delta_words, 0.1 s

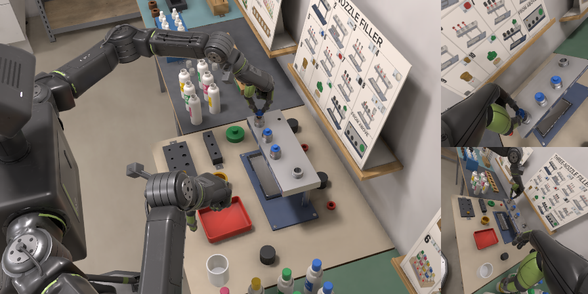R -75 834 577, 0 100 -1, 56 1 83, 72, tips 15 3 125, 24 90 126, 6 90 126, -10 40 66, -22 39 59. L 64 920 980, 0 100 -8, -100 0 -2, 2, tips 15 -34 124, 17 -57 125, 7 -45 62, -10 -43 55, -22 -42 50. Base. Camera 1151, -4 74 67, 100 5 0

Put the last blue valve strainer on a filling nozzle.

R right 0 open 1t500500500i500500500m500500500r500500500l501500500 L down 8 tipaway 0 close 2t502492498i501509497m500500500r500501500l501501500 B500500500
